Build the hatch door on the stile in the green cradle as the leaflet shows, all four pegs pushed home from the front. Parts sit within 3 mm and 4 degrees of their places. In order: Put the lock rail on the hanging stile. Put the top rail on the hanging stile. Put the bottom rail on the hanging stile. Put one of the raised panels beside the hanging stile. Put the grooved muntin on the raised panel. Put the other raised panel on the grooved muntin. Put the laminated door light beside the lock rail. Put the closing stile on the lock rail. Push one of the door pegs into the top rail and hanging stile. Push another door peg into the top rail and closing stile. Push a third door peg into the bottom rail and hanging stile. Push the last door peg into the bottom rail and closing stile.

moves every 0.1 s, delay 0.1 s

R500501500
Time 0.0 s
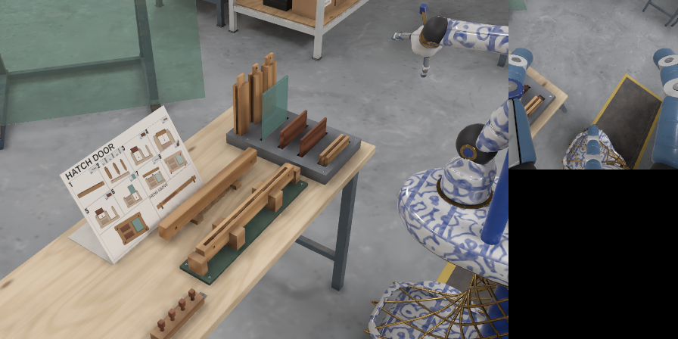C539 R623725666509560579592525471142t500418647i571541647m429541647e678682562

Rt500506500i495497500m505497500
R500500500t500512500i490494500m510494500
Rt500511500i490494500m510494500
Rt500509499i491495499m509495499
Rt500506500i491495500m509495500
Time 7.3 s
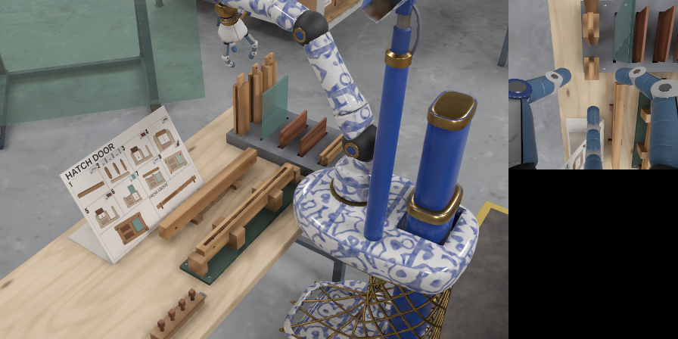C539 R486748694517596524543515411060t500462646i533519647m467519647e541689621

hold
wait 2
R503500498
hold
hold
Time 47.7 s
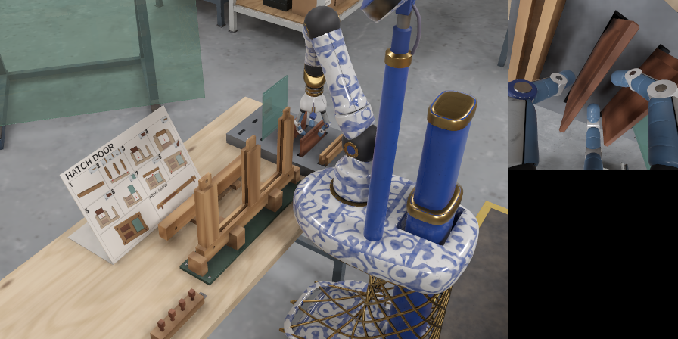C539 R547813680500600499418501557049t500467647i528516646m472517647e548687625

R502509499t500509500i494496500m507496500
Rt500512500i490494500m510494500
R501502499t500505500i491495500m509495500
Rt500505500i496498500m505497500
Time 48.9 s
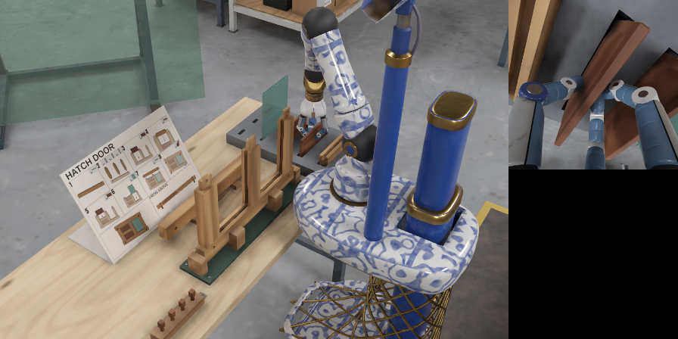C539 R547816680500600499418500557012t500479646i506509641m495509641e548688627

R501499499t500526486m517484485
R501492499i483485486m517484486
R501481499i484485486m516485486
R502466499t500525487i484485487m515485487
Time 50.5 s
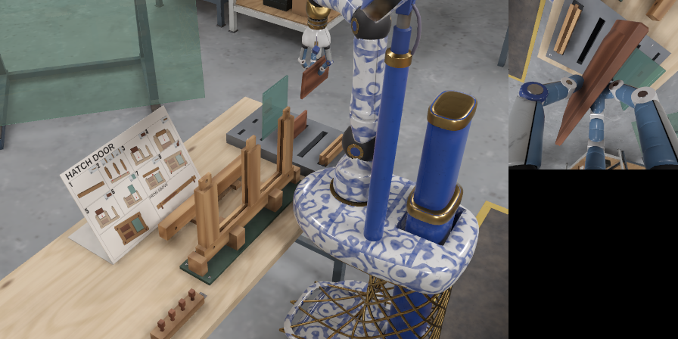C539 R544745675500600501418500557012t500479646i506509642m495509642e578674595

R477467463
R473477457
R471485453t500521489i488488490m511487490
R470493452498500500500
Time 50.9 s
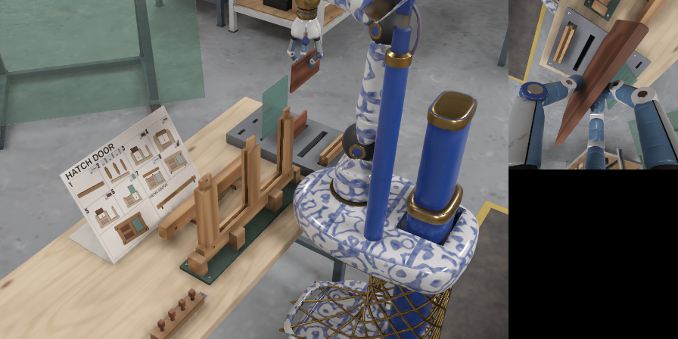C539 R533734658501600501418500557012t500479646i506509642m495509642e588674590

R469497452t500521490i488488491e489498506
R469500451
R469501450
R469501450
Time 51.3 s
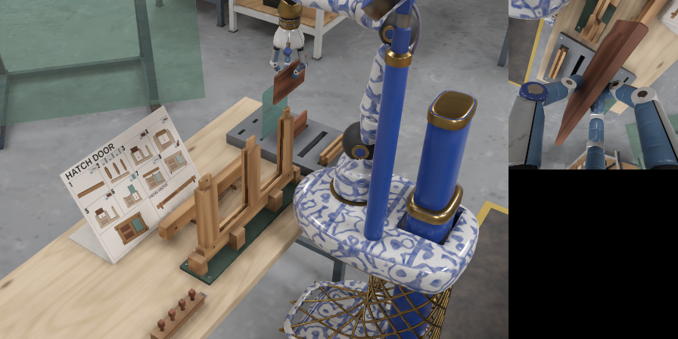C539 R520734638501600500418501557012t500479647i506509642m495509642e592674590

R469501451
R469501451498500500500
R469501450
R469501451i489488491m510487491
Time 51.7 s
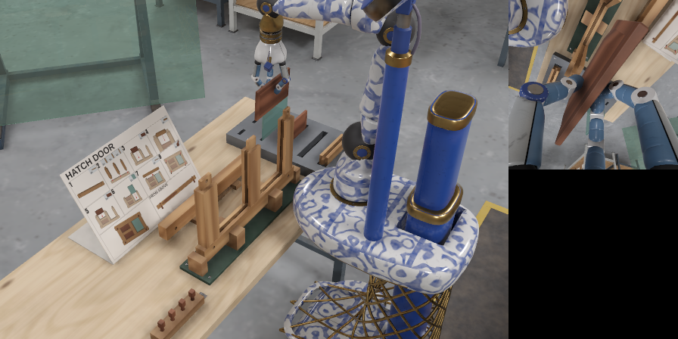C539 R506734618502600500418501558012t500479647i506509642m495509642e588674590

R470501451
R470501450
R469501450
R469501451499499500500
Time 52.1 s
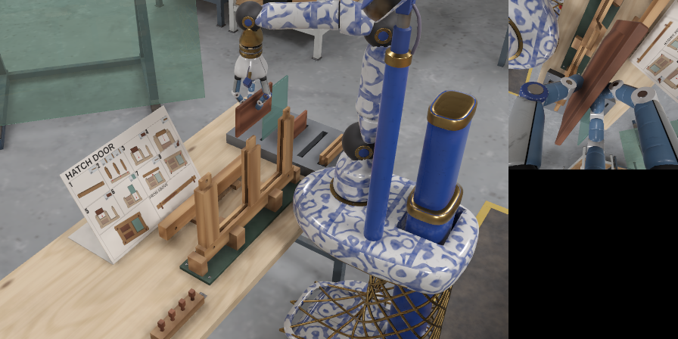C539 R493734599502600500418502558012t500479647i506509642m495509642e579673590

R470502451
R471502453499500500500t500520490i490489492
R474501458
R481501468
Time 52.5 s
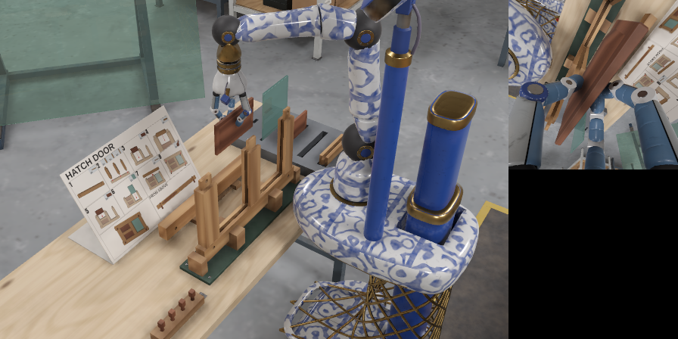C539 R481734580503600499418502557012t500479647i506509642m495509642e566674588

R489502479
R496501489
R500500495499500500500
hold
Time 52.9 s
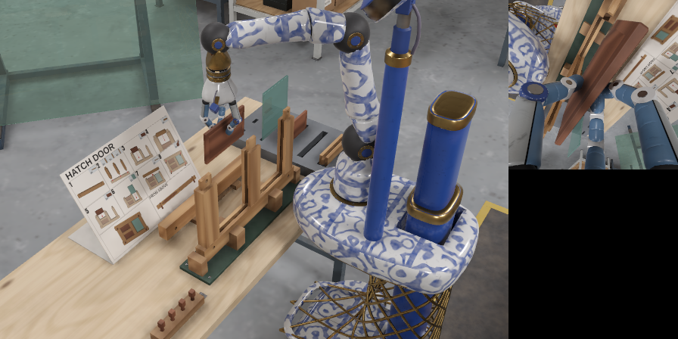C539 R478734575502600499418503557012t500479647i506509642m495509642e562675587

hold
hold
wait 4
R506505496499500499500
R509509494
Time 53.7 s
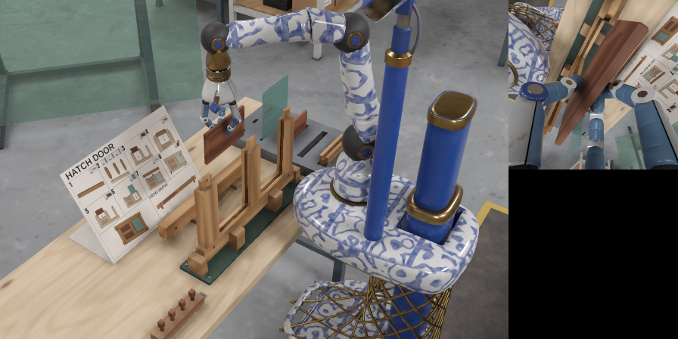C539 R479735574503600498418504557012t500479647i506509642m495509642e562675587

R508512495500500499500
R505513497500500499500
R502515499
R502515499
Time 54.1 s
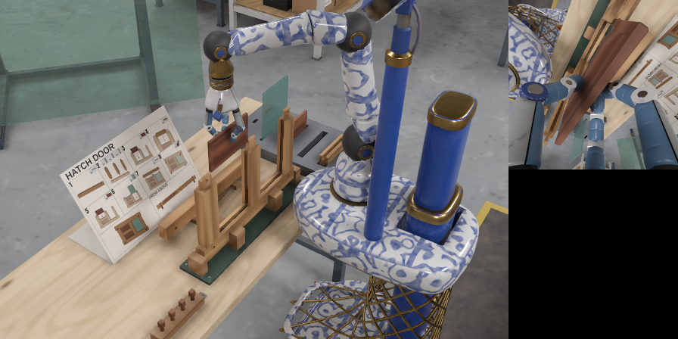C539 R480741573504600497418505557012t500479647i506509642m495509642e563674587

R502515499
R502514499
R501511499
R501509499
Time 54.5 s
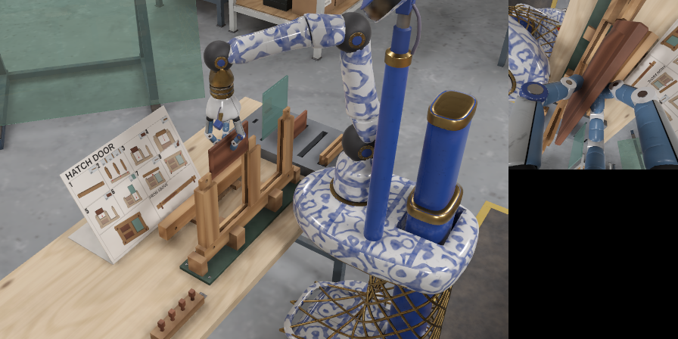C539 R480747573504600497418505557012t500479647i506509642m495509642e562674587

R502508499
R502506499
R502503499
hold
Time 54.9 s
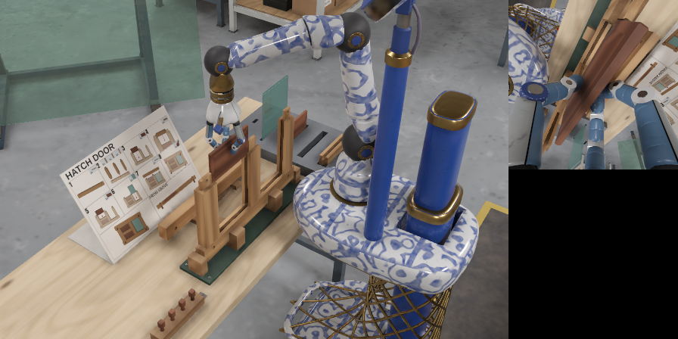C539 R480749573504600497418505557012t500479647i506509642m495509642e562674587

hold
R501510499
R501521499
R501533499
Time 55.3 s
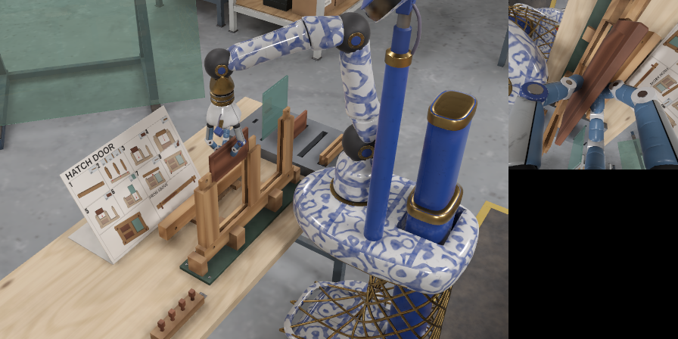C539 R480754573505600497418505557012t500479647i506509642m495509642e561675587

R501541499
R501546499
R502548499
R502548499
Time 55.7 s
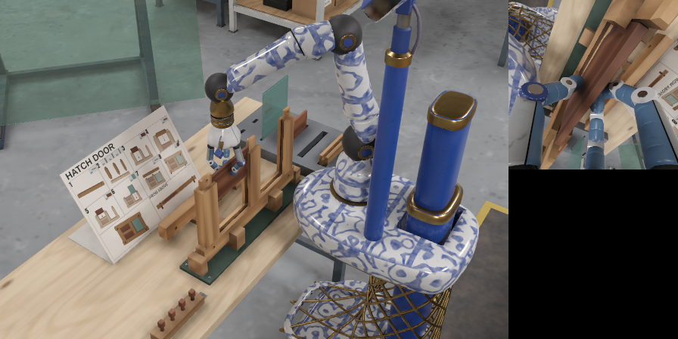C539 R480773573505600497418505557012t500479647i506509642m495509642e555676586

R502547499e465512496
R501545500
R501541499
R502530499
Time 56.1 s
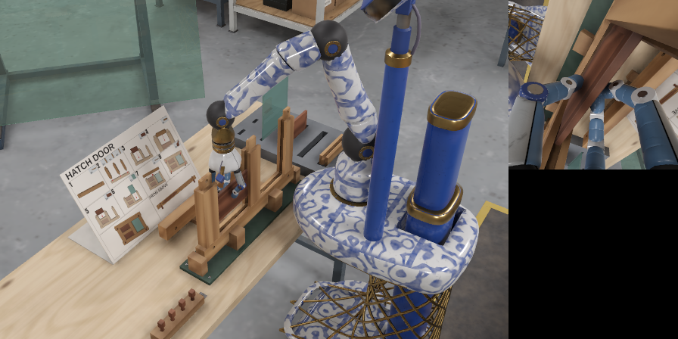C539 R480792573505600497418506557012t500479647i506509642m495509642e546679585

R502520499
R502513499
R501510499501500500500
R501506499
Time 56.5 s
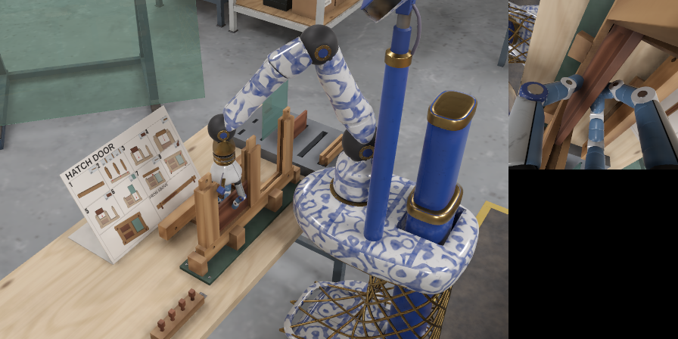C539 R481799573505600498418505557012t500479647i506509642m495509642e542681584

hold
hold
R501500500
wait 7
R502501500t500515493i493492495m507492494
R501501499t500505499i499498499m501497499
Rt500499500i502500500m498500500
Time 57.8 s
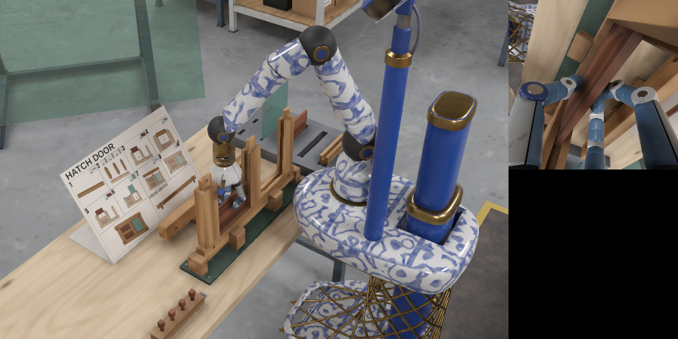C539 R480799574505600498418505558015t500477647i507510642m494510642e542681584

Rt500499500i503501500m497501500
Rt500499499i503501500m497501500
Rt500498499i503501500m497501500
Rt500494500i508503502m491503502
Rt500493500i512504503m487504503
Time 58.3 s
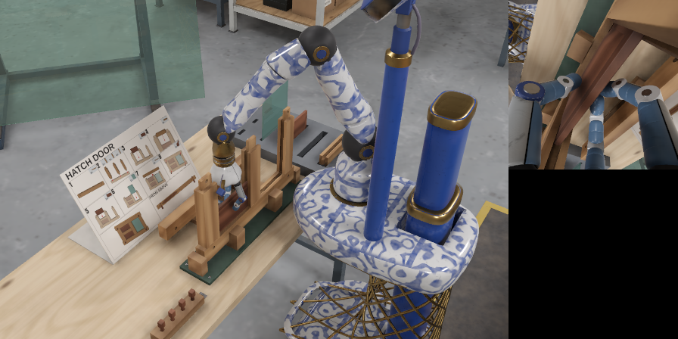C539 R480799574505600498418505557022t500474647i512511643m490511642e542681584

Rt500496500i512503503m487503503
Rt500500499i509502503m490502503
Rt500501500
Rt500501500
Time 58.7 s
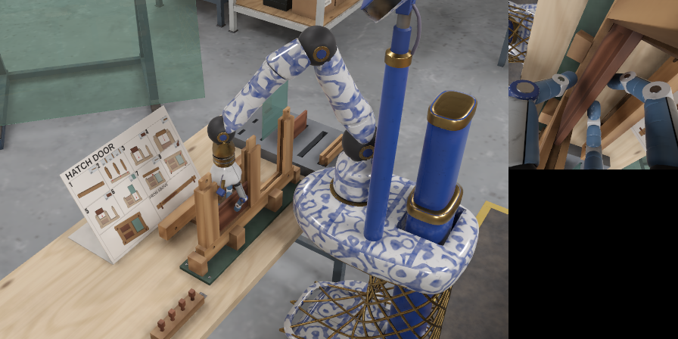C539 R480799574505600498418505557041t500471646i524514646m476514646e542681584

hold
Ri501500500
hold
R501499499t500497500i504502500m497502500
R501490499
R502479499
R502464499i501500500
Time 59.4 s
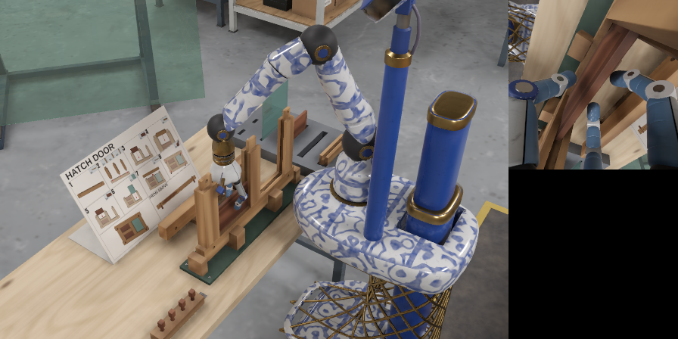C539 R480795574505600498418505557047t500468646i528516647m473516646e545680584

R501452498
R501446498500500500500
R502444498
R502444499
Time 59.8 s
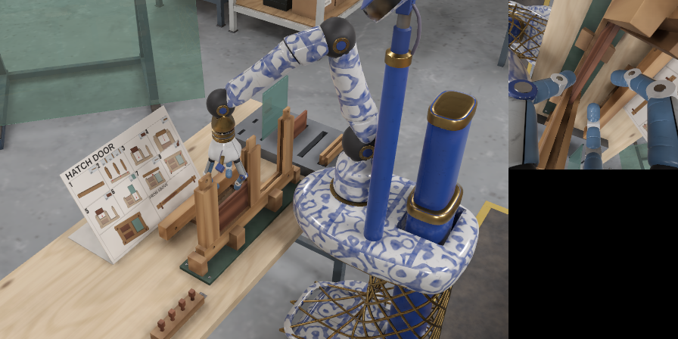C539 R480773573504600498418504557048t500468646i528516647m473516646e556676586

R502444499
R505445503500500500500
R512450510501500501500
R524466523503500503500
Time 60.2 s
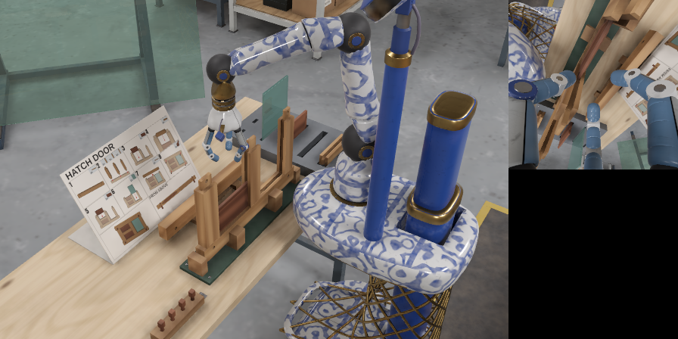C539 R482750576502600498418503557048t500468646i528516647m473516646e565674587

R534482533504500505500
R540491539504500506500
R541496541504500506500
R541498541504500506500
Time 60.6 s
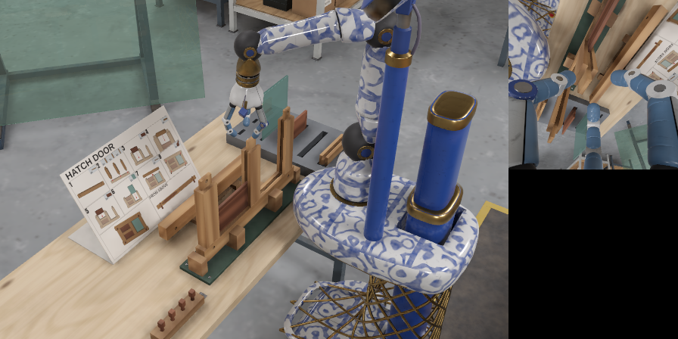C539 R497744592493600503418493557048t500468646i528516647m473516646e587674590

R541498541504500506500
R541498541504500505500e526506502
R541499541503500503500t500496500i503502500m496501500e521506502
R541500541502500502500t500491500i508505500m492504500e515506501
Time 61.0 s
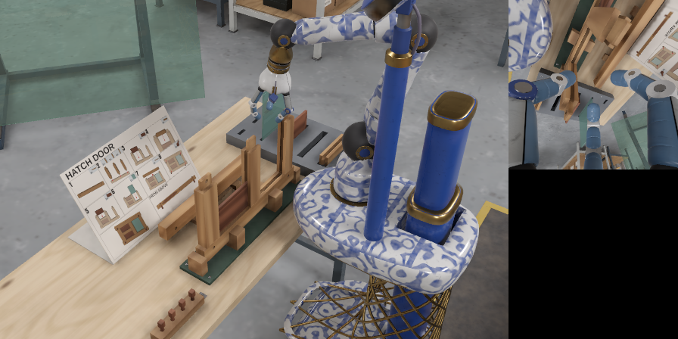C539 R513744610485599507419484557049t500467646i528516647m472517646e608679590

R541500542e510504500
R540500542i505503500
R540500542
R540501542500501497500
